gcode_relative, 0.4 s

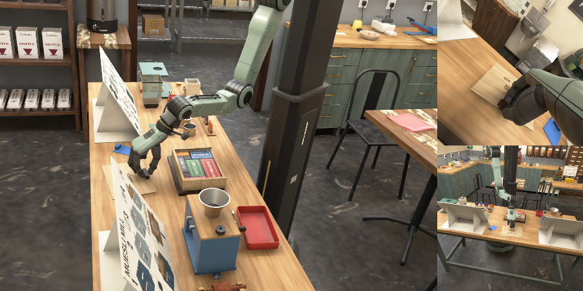R 96 607 26, 0 -1 -100, 42 91 -1, 12, tips 20 40 149, 31 71 150, 8 72 149, -13 48 79. Base. Camera -859 1421 883, 53 -68 -50, -74 -66 11

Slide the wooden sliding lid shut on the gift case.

G91 G1 X0.5 Y-5.8 Z33.4 A0.0 B0.0 C0.0 S0.0
M100 (thumb) 2.0 19.5 -9.3
M100 (index) -2.6 -10.5 -4.1
M100 (middle) -0.6 -9.5 -4.3
M100 (ring) 0.0 0.1 -5.2
